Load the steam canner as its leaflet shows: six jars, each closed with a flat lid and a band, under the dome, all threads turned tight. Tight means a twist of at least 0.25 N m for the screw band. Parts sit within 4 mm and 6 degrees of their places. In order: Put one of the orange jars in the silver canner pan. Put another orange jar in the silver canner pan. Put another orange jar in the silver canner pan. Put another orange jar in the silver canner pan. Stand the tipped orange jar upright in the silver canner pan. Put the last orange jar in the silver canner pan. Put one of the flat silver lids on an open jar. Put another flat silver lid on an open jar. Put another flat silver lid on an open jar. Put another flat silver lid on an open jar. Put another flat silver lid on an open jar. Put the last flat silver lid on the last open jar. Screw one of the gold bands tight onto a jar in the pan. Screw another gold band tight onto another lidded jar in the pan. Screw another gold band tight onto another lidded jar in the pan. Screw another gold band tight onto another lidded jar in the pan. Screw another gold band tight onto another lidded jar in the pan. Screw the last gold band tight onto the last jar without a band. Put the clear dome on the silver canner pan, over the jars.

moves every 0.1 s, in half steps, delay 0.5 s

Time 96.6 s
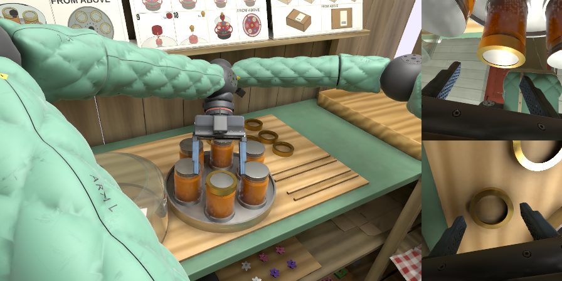C532 R512627464500600500560500420084e630556420 L511599373509569428599501513092e442520310

L509494520496398478500e425620372
L503494520499404479500e437628376
L499492515502426482500e459602406
L502492510504450488500e479566444
L504494505504476494500e491536476
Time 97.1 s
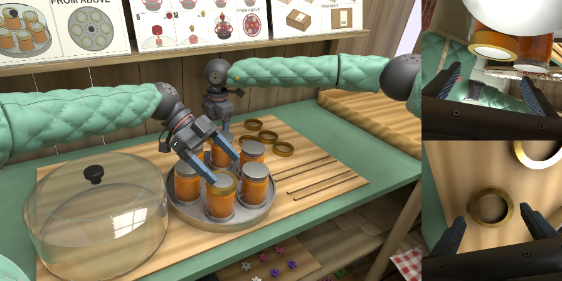C532 R511627463500600500560500420084e630556420 L516598376576552462545501589092e418539286

hold
L502496499502498499500
hold
hold
hold
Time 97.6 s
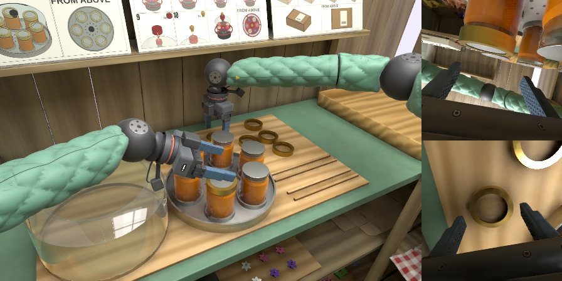C532 R511627463500600500560500420084e631556420 L516597380590538523475502597092e405562259

R504498499 L506498500
L509498501
hold
R504498499
hold
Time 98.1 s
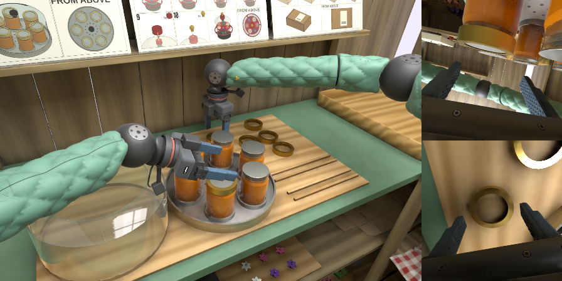C532 R511627463500600500560500420084e630556420 L516597381589537527471501596092e404563257

hold
R503516501
R505534502
R504532501 L504498499
R503514501501502502474
hold
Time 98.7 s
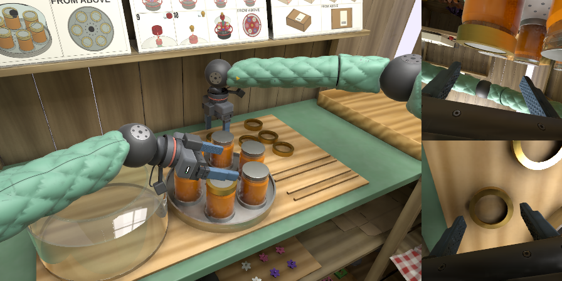C532 R512628463500600500560500420084e631556420 L517597381589537527471501596092e405563257

hold
hold
hold
hold
R503492497
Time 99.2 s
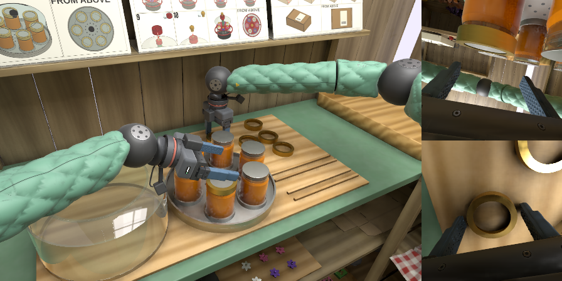C532 R512633464500600500560500420076e631560420 L517597381589537527471501596092e405563257

R508478493500498500500
R516462486500494500500
R533442467500478500500
R548430446500460500500
R559422429500444500500
R562422420498432501500
R556428415497424499500e554476495
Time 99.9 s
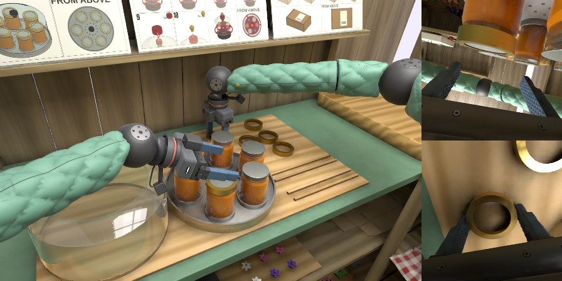C532 R512632463500600500560500420071e631559420 L517597381589537527471501596092e405563257

R554432414497420499500e551478494
R549438407497416499500e547482494
R548442404497412499500
R537450399499410498500
R530458397499408498500
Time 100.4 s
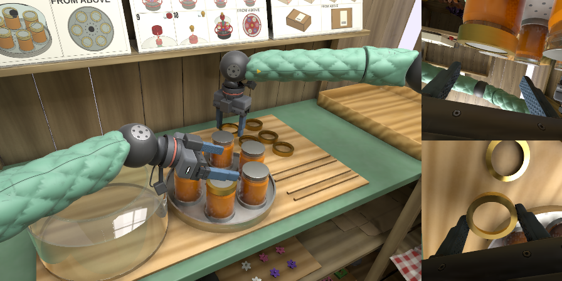C532 R524616449499600501585501448071e648551420 L517597380589537527471500596092e405563257

R519472395497408499500e506500500
R512482393497406499500e494504502
R502496395499404498500e481510505
R494506398499402498500e469516507
R489514406497406499500e463522509
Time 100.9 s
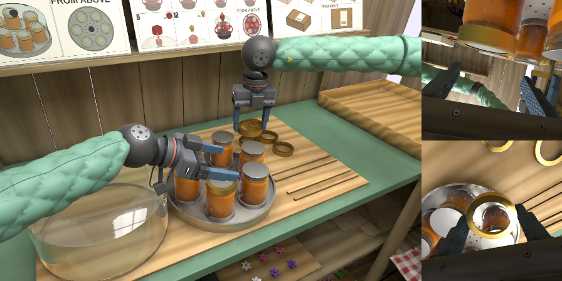C532 R535600426499600500598501520071e662545417 L517597381589537527471500596092e404564257

R487516419498416501500e463526509
R489516442498436501500e467524508
R494512460500456500500
R499502481500478500500
R502498493
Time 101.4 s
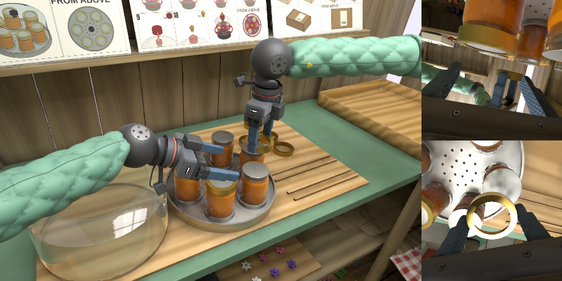C532 R537598399500600500550499587071e661545417 L517597381589537527471501596092e405564257

hold
hold
hold
R502510499
R500522500501500502500 Le502516510
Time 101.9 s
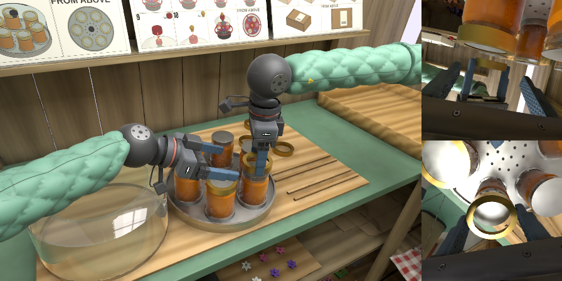C532 R534601386501600500501500600071e655548419 L517597381589537527471501596092e405563258

R500528500
R503522501
R502512499
R504506499500506500500
R504506499500534500500e496500501 L502498499501500502500
R504506501500568500500 Le502510510
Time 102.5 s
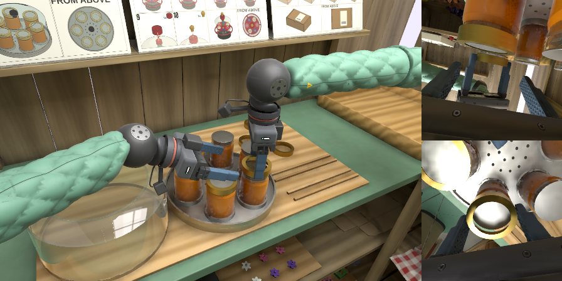C532 R534604386500600500501500600071e655550419 L517597381589537527471501596092e405564257

R504506501500596500500e497490499
R504506501500612500500
R504506501500618500500e495484498
R504506499500618500500
R504506499500616500500e492484496
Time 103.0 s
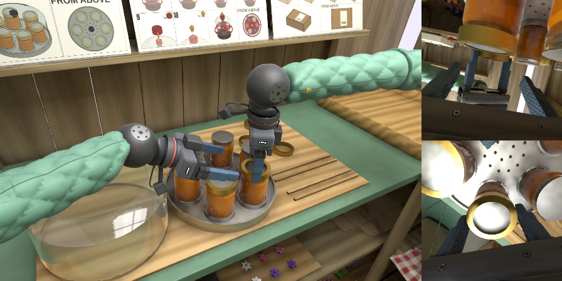C532 R534606386500600500516500599071e655551419 L517597381589538527471500596092e404564257

R504506499500618500500
R504506499500616500500e497484497
R504506499500620500500
R504506499500618500500e492484496
R504506499500620500500
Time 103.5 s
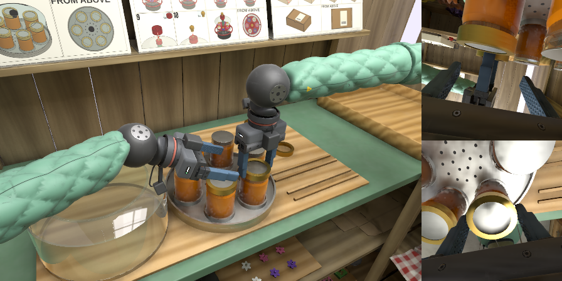C532 R534606386500600500591500541071e656546418 L517597381589538527471500596092e404565257

R504506499500618500500e492480495
R504506499500616500500
R502506499500618500500e489478493
R502506499500620500500
R504506499500618500500
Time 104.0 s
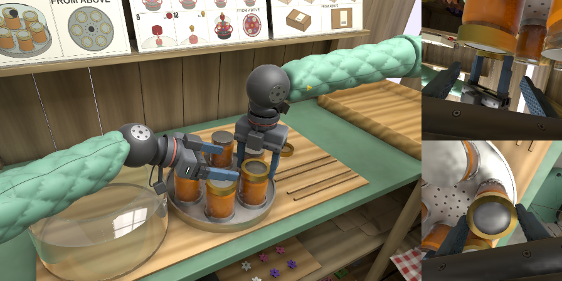C532 R534607386500600500582500442071e656540417 L517597381589538527471500596092e404565257

R504506499500618500500e489480493
R504506499499620498500
R504506499499618498500e486472490
R504506499500618500500
R504506501500618500500
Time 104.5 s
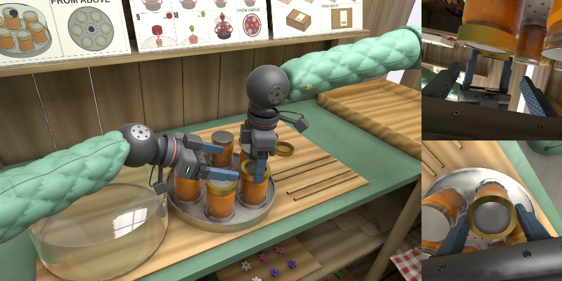C532 R534607386500600500492500400071e655532414 L517597381589538527471500596092e404565257

R504506501500620500500e485470488
R504506501499620498500
R504506499499616498500
R504506499500618500500e481466483
R504506501502610499500
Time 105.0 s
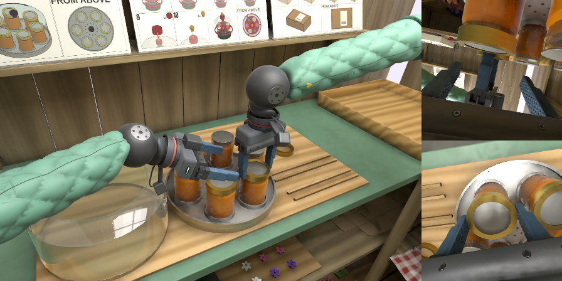C532 R534607386500600500415500447071e654524411 L517597381589538527471500596092e404565257

R504502501501600497500
R504490499499562498500
R504470499500518500500
R504440499500470500500
R504418499501432502500
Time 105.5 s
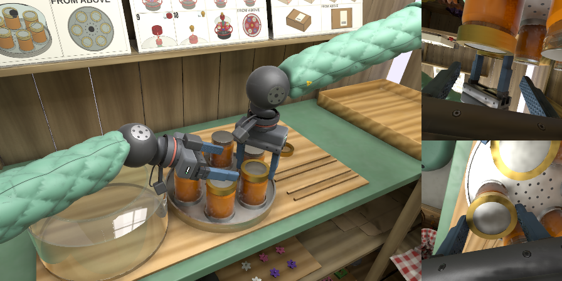C532 R534607386499600500417500555071e653514407 L517597381589538527471500596092e404565258

R504414499500404500500e515514507
R502424499500392500500e509522512
R501444497500384500500e504532518
R502468499500384500500e499542522 L504498501
R502484499498384501500e496548525 L517502505e503526520
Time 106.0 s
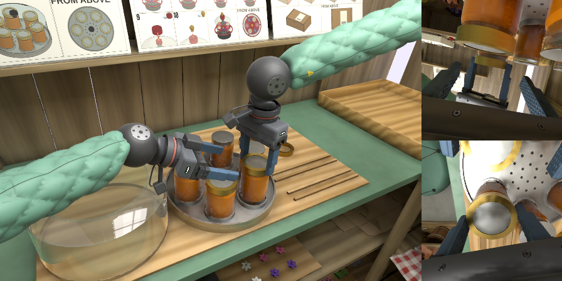C532 R534600386500600500430501571071e653508404 L517597381589538527471500596092e404565258

R502492499498384501500e494550525 L531504510e505540530
R502496499501382502500e494550524 L546508515e508548544
R504498499500382500500 L555508516e511550553
R504494499500382500500 L559504517e513536553
R502494499500382500500 L554500514e515516552
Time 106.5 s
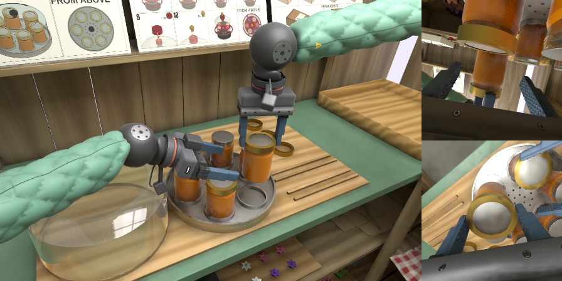C532 R534586386501600500402501481071e657513406 L517597381589538527471500596092e404565257

R503496497498382501500e491532512 L547498511e512504545
R502494499498386501500e492546518 L535496508e511500534
R502496499500388500500 L525496506
R502498499500404500500e491544516 L517498505500500500464
R501496497500440500500
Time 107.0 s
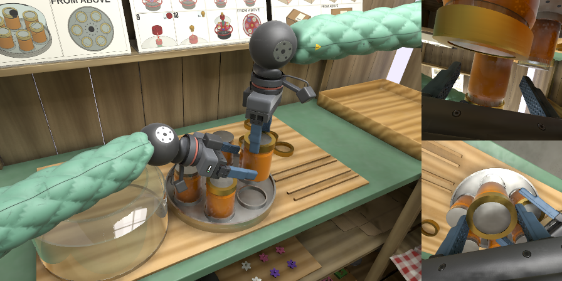C532 R534586386500600500468501405071e657523411 L529599385589538527471500596092e406573267

R503494497500476500500 L506498498
hold
hold
hold
R502494499500506500500
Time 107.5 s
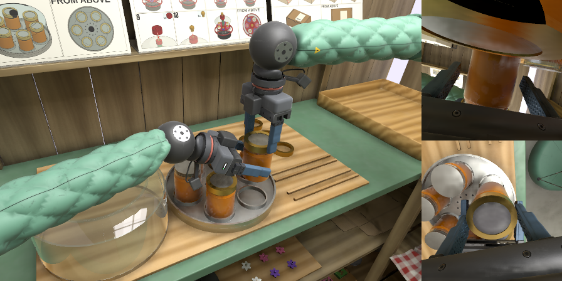C532 R534586387500600500557500418071e656533415 L536599387589538527471500596092e408572273

R502494499501540502500
R502494499501578502500
R502494499500604500500e497476492
R504496499500614500500
R502494499500620500500e498466488
R502494499500620500500
